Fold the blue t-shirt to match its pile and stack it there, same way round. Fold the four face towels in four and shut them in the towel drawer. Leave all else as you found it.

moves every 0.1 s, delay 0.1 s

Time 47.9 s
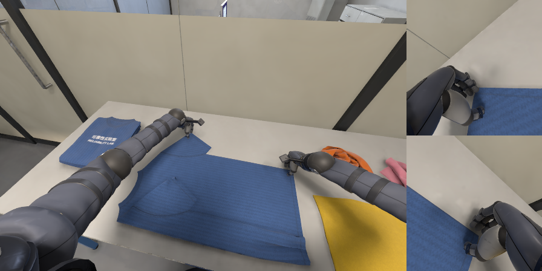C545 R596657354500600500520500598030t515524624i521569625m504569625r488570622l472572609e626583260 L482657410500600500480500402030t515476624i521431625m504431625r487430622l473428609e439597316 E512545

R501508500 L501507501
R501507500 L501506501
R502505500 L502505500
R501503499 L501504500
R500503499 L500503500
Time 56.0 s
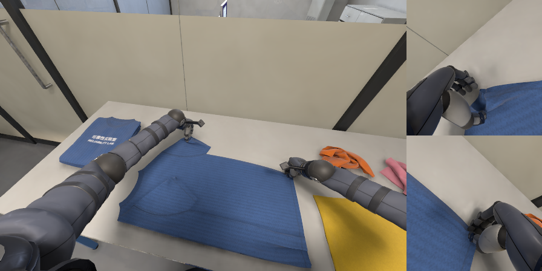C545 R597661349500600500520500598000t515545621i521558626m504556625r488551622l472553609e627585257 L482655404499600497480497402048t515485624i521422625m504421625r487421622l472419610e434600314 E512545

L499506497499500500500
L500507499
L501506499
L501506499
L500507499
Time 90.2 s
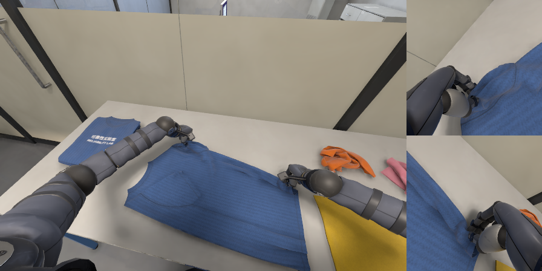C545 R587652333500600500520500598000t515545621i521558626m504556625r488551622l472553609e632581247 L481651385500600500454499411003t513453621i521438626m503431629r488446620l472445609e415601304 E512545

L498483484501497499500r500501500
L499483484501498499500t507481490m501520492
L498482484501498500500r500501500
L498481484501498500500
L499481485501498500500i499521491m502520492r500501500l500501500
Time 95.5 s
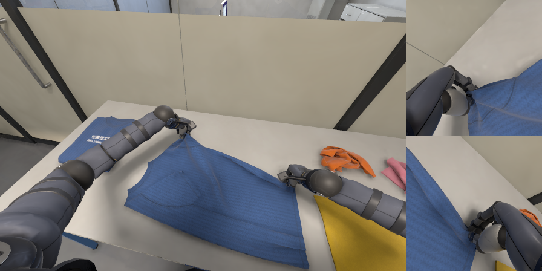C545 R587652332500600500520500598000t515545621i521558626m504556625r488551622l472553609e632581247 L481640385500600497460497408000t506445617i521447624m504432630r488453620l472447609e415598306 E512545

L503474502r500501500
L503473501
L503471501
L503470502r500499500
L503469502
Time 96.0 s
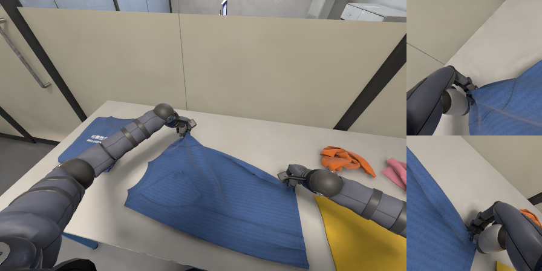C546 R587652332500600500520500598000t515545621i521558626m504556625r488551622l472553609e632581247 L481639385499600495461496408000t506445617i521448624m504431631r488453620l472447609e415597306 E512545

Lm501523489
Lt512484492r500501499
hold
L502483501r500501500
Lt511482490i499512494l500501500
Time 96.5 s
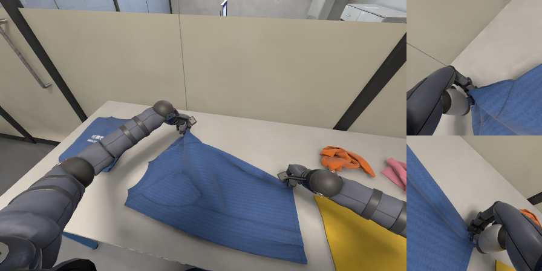C545 R587652333500600500520500598000t515545621i521558626m504556625r488551622l472553609e632581247 L481635386500600497461497408000t507448619i521449624m505434629r488453620l472447609e415597308 E512545

hold
hold
hold
Lt510483491i497509496
hold
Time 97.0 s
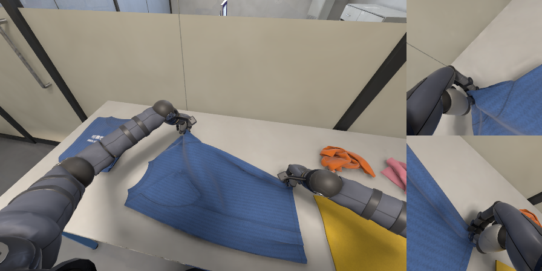C545 R587652333500600500520500598000t515545621i521558626m504556625r488551622l472553609e632581247 L481635386500600498461498408000t508447619i523452623m505434630r488453620l472448609e415597308 E512545

hold
Li498510495
Li499511495r500501500
Lt512482491m500520491
hold
Ll501501500
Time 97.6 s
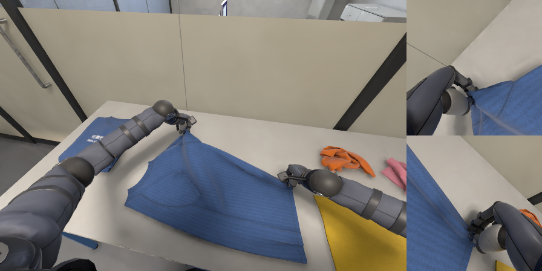C545 R587652333500600500520500598000t515545621i521558626m504556625r488551622l472553609e632581247 L481635386500600498461498408000t507447619i522452623m505434630r488454620l472448609e415597308 E512545

Lt511482490
Lm500521491r500501500
hold
Lt511481490m500521490
hold
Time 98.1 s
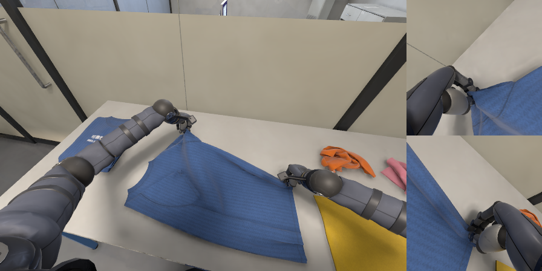C545 R587652333500600500520500598000t515545621i521558626m504556625r488551622l472553609e632581247 L481634387500600498460499408000t508447619i523453623m505434630r488455620l473449609e415596308 E512545

Lr500499500
Ll500501500
Lr500500499
L500493495r500501500
L499498492
L498501491m500521490
L498504491i497510495
L498506491r500499500
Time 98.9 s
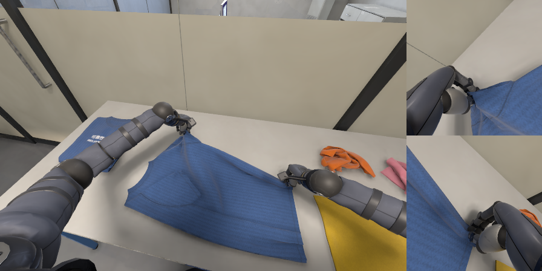C545 R587652333500600500520500598000t515545621i521558626m504556625r488551622l472553609e632581248 L481636386501600499460500408000t508447619i523453623m504434630r488455620l473450609e414598307 E512545

L498508491
L497508489
L497507487r500501500
L497507486
L497505486
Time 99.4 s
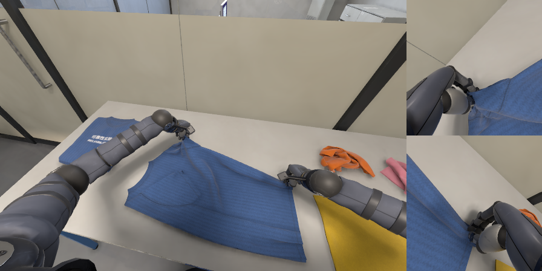C545 R587652333500600500520500598000t515545621i521558626m504556625r488551622l472553609e632581248 L480640382501600500460500408000t507447619i522453623m503435629r488455620l473450609e411600304 E512545

L496505486r500499500
L496506487e491500494
L497506487e492500494
L497506486r500501500e493501493
L497506486
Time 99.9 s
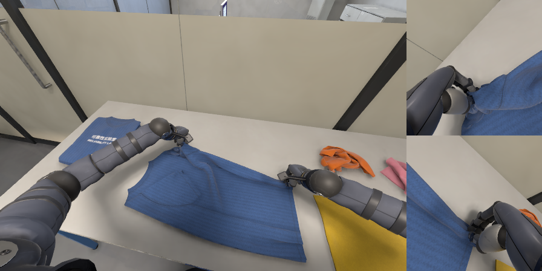C545 R587652333500600500520500598000t515546621i521558626m504556625r488551622l472553609e632581248 L478644375500600500460500408000t507447619i522453623m503435629r488454620l473450609e407601300 E512545

L497506485
L497506485r500499500
L497506485t511481490
L498503489
Lr500501500
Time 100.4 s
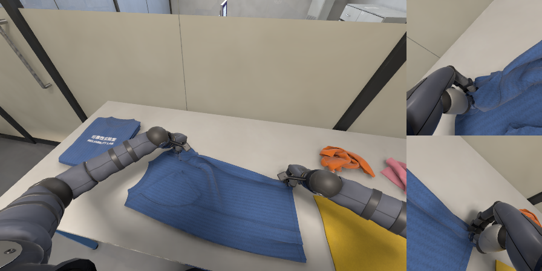C545 R587652333500600500520500598000t515546621i521558626m504556625r488551622l472553609e632581248 L477648369501600501460501408000t507446619i522453623m503433630r488455620l473450609e403603295 E512545

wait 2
Lr500499500
hold
L500500495
L500504496r500501500
L500508497
L500509498
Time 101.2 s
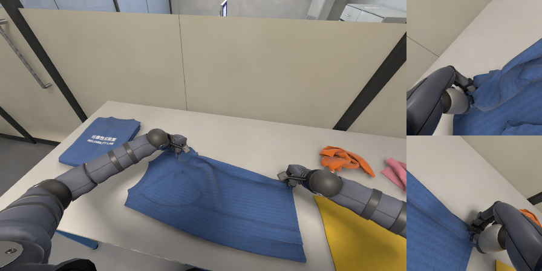C545 R586652333500600500520500598000t515546621i521558626m504556625r488551622l472553609e632581248 L476650369501600501460501408000t507446619i522453623m503433630r488455620l473450609e403603295 E512545

L500509499r500499500
L500509499
L500509499t510485492i498508497m502520492r500498501l500499500
Lt509497498i499501499m502516493r499494501l499496500
Lt508512504i499493502m501511496r500492501l498491501
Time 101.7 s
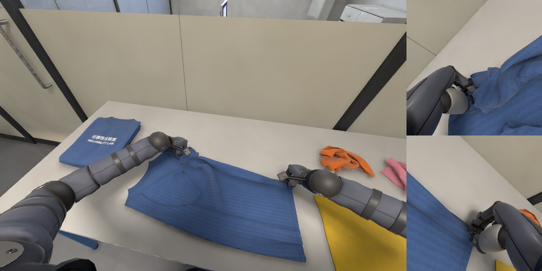C545 R587652333500600500520500598000t515546621i521558626m504556625r488551622l472553609e632581248 L477655370501600501460501408000t507446619i522453623m504434629r488454621l473449609e405605295 E512545

Lt507516505i499490502m500509496r500492500l500493500
Lt509517506i499489503m500510496r500493501l500495500
Lt509513504i499492502m500510496l501498499
Lt504508501i499494501m500504497r500495500l500496500
Lt500502500i500498500m500500498r500497500
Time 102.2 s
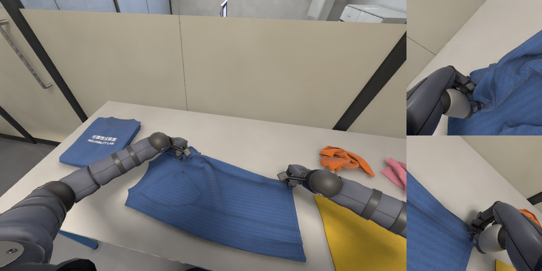C545 R587652333500600500520500598000t515546621i521558626m504556625r488551622l472553609e632582249 L477655370500600500460500408009t517466625i521441626m504444625r488443622l472441609e405605295 E512545

Lt498499499i500501499l500498500
L500500500m500497501
Lt499501500i500498500m500495502r500497500l500497500
L500499500t499502500
Ll500498500
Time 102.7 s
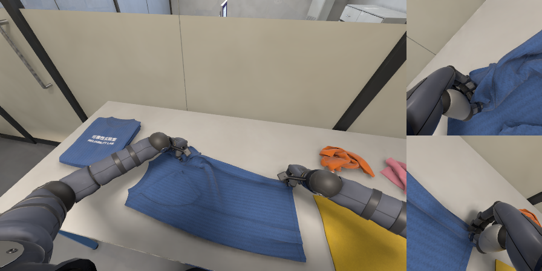C545 R587652333500600500520500598000t515546621i521558626m504556625r488551622l472553609e632582248 L477655370500600500461500408012t515467625i521439626m504440625r488439622l472437609e405605295 E512545

hold
Lt500503500i500498500m500496500r500497500l500497500
hold
Ll500498500
hold
Lt500503500i500497500m500498500r500497500l500497500
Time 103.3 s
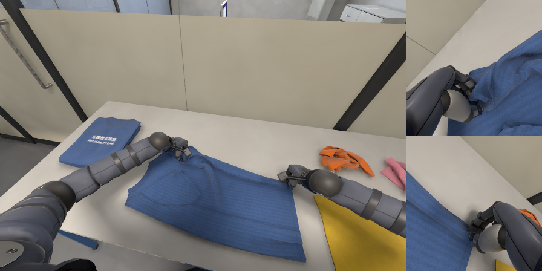C545 R587652333500600500520500598000t515546621i521558626m504556625r488551622l472553609e632582248 L477655370500600500460500408020t515471625i521436626m504435625r488435622l472433609e405605295 E512545

Lm500498500
Lr500498500l500498500
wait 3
L500499500t500503500i500497500m500497500r500498500l500497500
hold
Lr500498500l500498500
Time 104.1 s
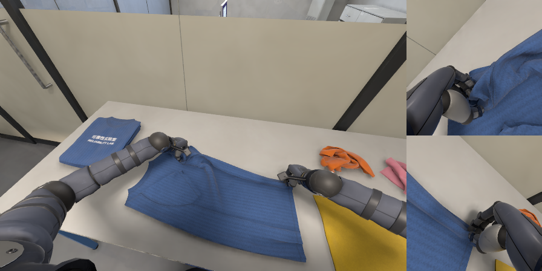C545 R587652333500600500520500598000t515546621i521558626m504556625r488551622l472553609e632581248 L477655370500600500461500408027t515474625i521432626m504432625r488432622l472430609e405605295 E512545

hold
Lt501503500i500497500m500497500r500497500l500497500
hold
Lt500502500l500498500
hold
L500497500500503500500t500502500i500498500m500498500r500498500l500498500
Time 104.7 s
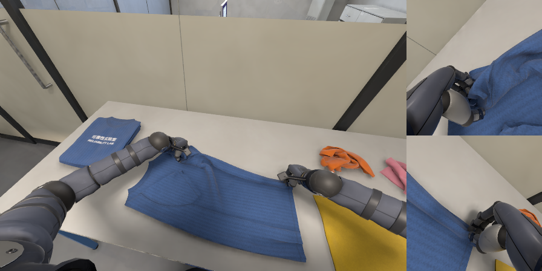C545 R587652333500600500520500598000t515546621i521558626m504556625r488551622l472553609e632581248 L477654370500600500460500408036t515478625i521428626m504428626r488427622l472425609e405605295 E512545

L500493501500507500500
L500490502500509500500t500503500i500497500m500497500r500497500l500497500
L499490503500510500500
L500490502500510500500t500504500i500497500m500497500r500497500l500497500
L500490502500510500500
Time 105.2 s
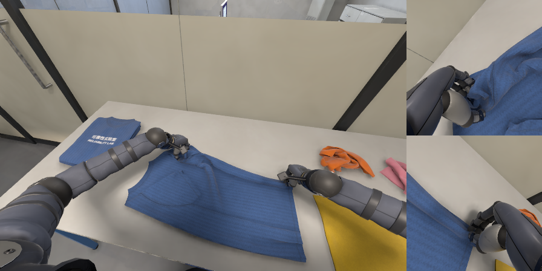C545 R587652333500600500520500598000t515546621i521558626m504556625r488551622l472553609e632582248 L477651370500600500449500414042t515481625i521424626m504424626r488424622l472422609e403602297 E512545

L499491502500510500500t500504500i500497500m500497500r500496500l500497500
L499490503500510500500
L500492504500512500500t500503500i500498500m500497500r500497500l500497500
L501496505500514500500
L501499507500514500500t500502500i500498500m500498500r500498500l500498500
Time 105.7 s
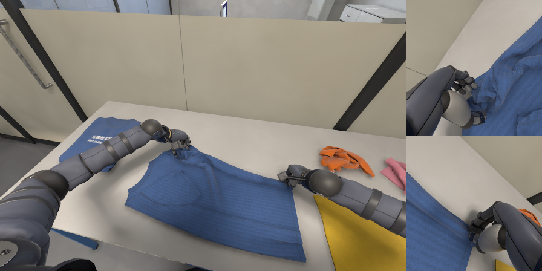C545 R587652333500600500520500598000t515546621i521558626m504556625r488551622l472553609e632582249 L477646372500600500433500426050t515486625i521421626m504421626r488420622l472418609e402597300 E512545

L501500508500515499500r500499500
L501500507499515499500t500502500i500498500m500498500r500498500l500498500
L500499507500515500500
L500499507500515500500t500502500i500498500m500498500r500498500
L501500508500515500500
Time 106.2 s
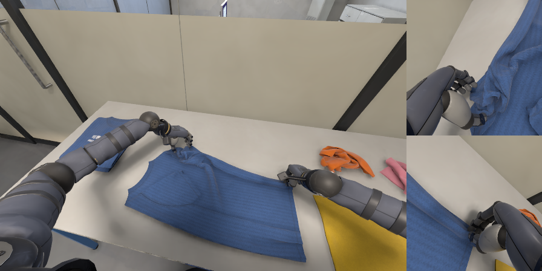C545 R587652333500600500520500598000t515546621i521558626m504556625r488551622l472553609e632581248 L477646376500600500415500448055t515488625i521418626m504418626r488417622l472415609e405595304 E512545

L500501508500515501500t500502500i500498500m500498500r500498500l501498500
L500500508500515500500
L500499508500515500500t500502500i500498500m500498500r500498500l500498500
L501499507500515500500
L501500505500512500500
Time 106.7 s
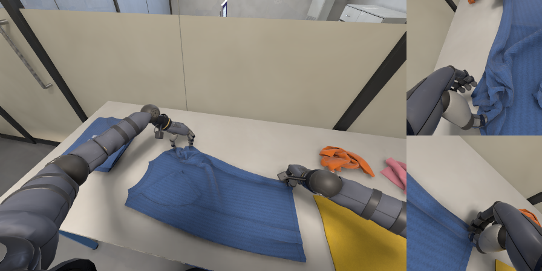C545 R587652333500600500520500598000t515546621i521558626m504556625r488551622l472553609e632581248 L477646380500600500403500474060t515491625i521416626m504415626r488415622l473412609e413594310 E512545

hold
hold
hold
hold
L502504503500501500500
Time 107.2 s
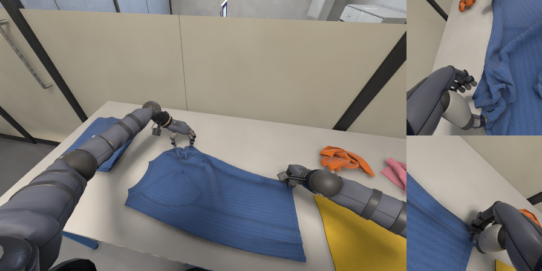C545 R587652333500600500520500598000t515546621i521558626m504556625r488551622l472553609e632582248 L477646382500600500401500485062t515491625i521415626m504415626r487414622l472412609e417593312 E512545

L504508506500502500500
L506509506
L505509506500501500500
L505509506501502500500
L504509506
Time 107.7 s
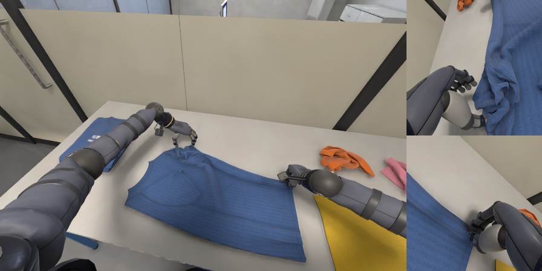C545 R587652333500600500520500598000t515546621i521558626m504556625r488551622l472553609e632581248 L479649384500600499401500487062t515491625i521415626m504415626r487414622l472412609e422594314 E512545

L503509504
L501508501
L500508500
L499508500
L500508500
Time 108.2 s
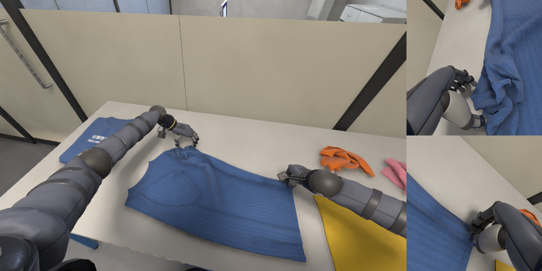C545 R587652333500600500520500598000t515546621i521558626m504556625r488551622l472553609e632581248 L480654386500600500401500488062t515491625i521415626m504415626r487414622l472412609e426595315 E512545

L500508500
L500509500
L501508500
L500508500
L500507500
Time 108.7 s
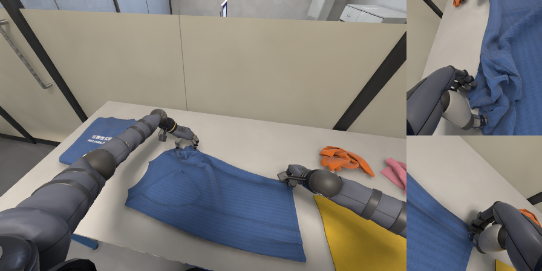C545 R587652333500600500520500598000t515546621i521558626m504556625r488551622l472553609e632581248 L481659386500600500401500488062t515491625i521415626m504415626r487414622l472412609e428596315 E512545

L500505500
hold
hold
Lt500498500i500502500m500502500r500502500l500503500
Lt501492500i500503500r500506500l500506500
Lt501483498i500508499m500505499
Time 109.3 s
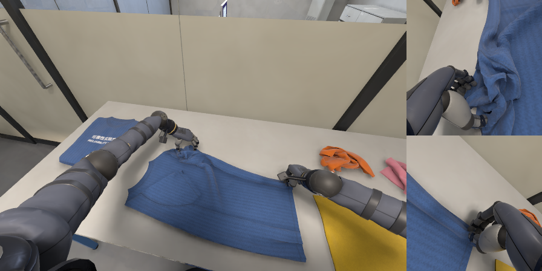C545 R587652333500600500520500598000t515546621i521558626m504556625r488551622l472553609e632582249 L480661386500600500401500488061t515492625i521415626m504415626r487415622l472413610e429597315 E512545

Lt501477497i500511499m500507499r500505500l500504500
Lt501483497i500510499m500508499r500506500l500505500
Lt500493499m500507500r500508500l500508500
Lt500500501i500503500m500505500r500508500l500507500
Lt500505501i499500500m500502500r500503500l500503500
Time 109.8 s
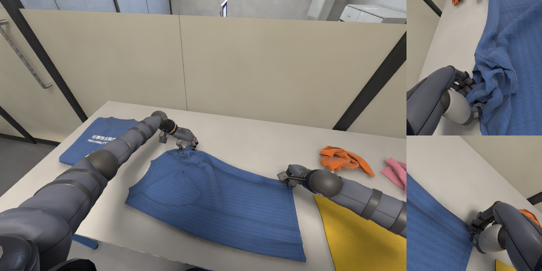C545 R587652333500600500520500598000t515546621i521558626m504556625r488551622l472553609e632581248 L480661386500600500401500488028t516469622i521428625m504425625r488425622l472423610e429597315 E512545

Lt499510502i500496501m500498501r500497500l500497500
Lt499513502i500493501m500495501r500493500l500494500
Ll500494500
Lt500508500i500497500
Lt500506500
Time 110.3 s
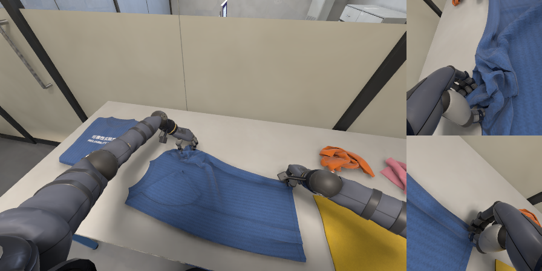C545 R587652333500600500520500598000t515546621i521558626m504556625r488551622l472553609e632582249 L481661386500600500401500488044t515481625i521423626m504423626r488423622l472421610e429597315 E512545

hold
Lt500499500i500501500m500501500r500504500l500503500
Lt501492499i500504499m500502499r500506500l500507500
Lt501485498i500507499m500504499
Lt501481497i500508499m500504499
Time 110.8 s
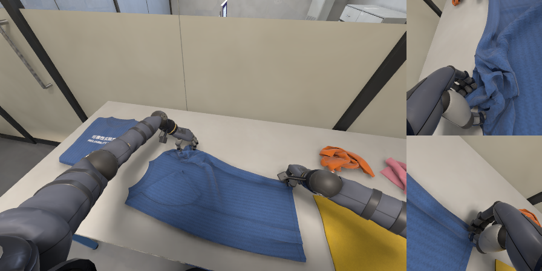C545 R587652333500600500520500598000t515546621i521558626m504556625r488551622l472553609e632582249 L480661386500600500401500488045t515484624i521424625m504423625r488425622l472423610e429597315 E512545

Lt501483496i500508499m500505499r500503500l500502500
Lt501489498i500507499m500505500r500504500l500504500
Lt500497500m500505500r500505500l500505500
Lt500501501i500502500r500505500l500505500
Li500502500m500503500r500505500l500504500
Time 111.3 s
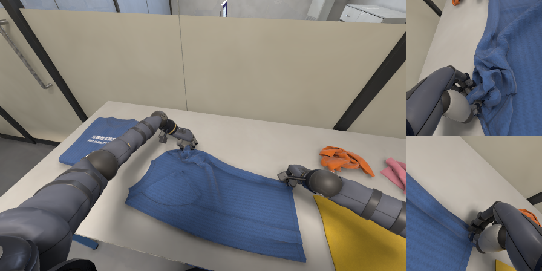C545 R587652333500600500520500598000t515546621i521558626m504556625r488551622l472553609e632581248 L480661386500600500401500488016t516463621i521435624m504430624r488431622l472430610e429597315 E512545

Ll500503500
Lt500499500i500502500m500502500r500503500l500503500
Lt500493498i500505499m500503499
Lt501490497i500506499m500504499
Lt502482493i500510497m501506498r500501500l500501500
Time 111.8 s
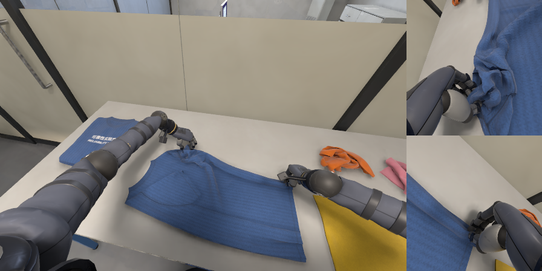C545 R587652333500600500520500598000t515546621i521558626m504556625r488551622l472553609e632582248 L480661386500600500401500488010t516462621i521438624m504435624r488437622l472435610e429597315 E512545

Lt502483493i500510497m501506499r500502500l500502500
Lt502485494i499510497m500505499r500503500
L500499500t502485493i499512496m500505499r500503500l501503500
Lt502484493i499513496m500505499r500503500l501503500
Lt502485493m500505499r500503500l500503500
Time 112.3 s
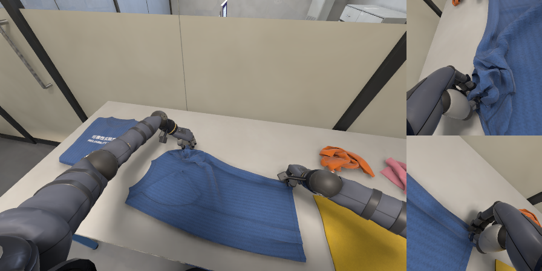C545 R587652333500600500520500598000t515546621i521558626m504556625r488551622l472553609e632582248 L481661386500600500401500488001t516456620i521440624m504440623r488440622l472438610e429597315 E512545

Lt502484493i500514496m500506499
Lt502483492m500506498r500502500l500502500
Lt502482492i499515495m500506498r500502500l500502500
Lt502480490i498516494m500507497r500503499l500502500
L500499500l500502500
Lt503479490i499517494
Lt503479490m501507498
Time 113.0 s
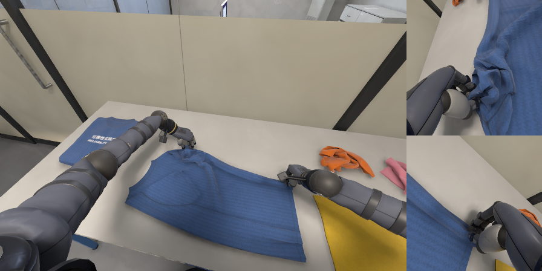C545 R587652333500600500520500598000t515546621i521558626m504556625r488551622l472553609e632582248 L481661386500600500401500488000t516456621i520440625m503442624r487444621l472443610e429597315 E512545

Li500517493m501508497r500502500
Lt503478489i500518493l500501500
Lm501509497r500502500l500502500
hold
Li500519493
Lt503477489m500509496r500502500
hold
Lt502476488l500501500
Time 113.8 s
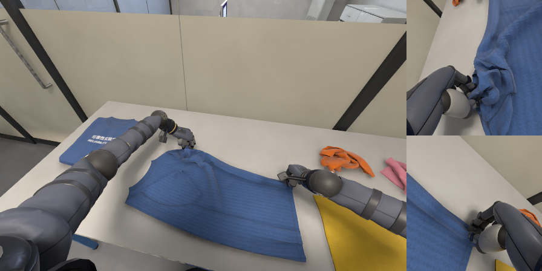C545 R587652333500600500520500598000t515546621i521558626m504556625r488551622l472553609e632582248 L481660386500600500401500488000t517456622i522441626m504443625r487446622l472445610e429596315 E512545

Li497520492m501509496
Lr500501500
hold
Lt503476487
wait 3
L500497501
L500495502
